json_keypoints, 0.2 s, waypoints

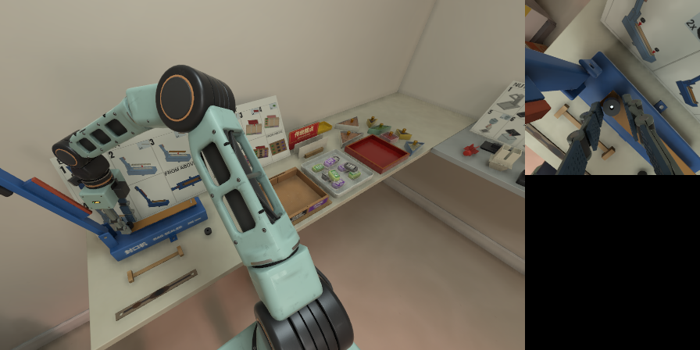R 549 236 110, 1 3 -100, 88 -47 -1, 33. Base. Camera -10 90 673, 62 -39 -68, -54 -84 0
{"arm": {"points": [547.9, 232.2, 229.5, 525.5, 248.6, 109.7, 572.5, 223.5, 109.3]}, "base": [0.0, 0.0, 0.000]}

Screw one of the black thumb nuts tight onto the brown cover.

{"arm": {"points": [548.0, 232.7, 228.5, 522.3, 235.1, 108.3, 575.6, 236.9, 108.8]}, "base": [-0.2, -0.1, 0.000]}
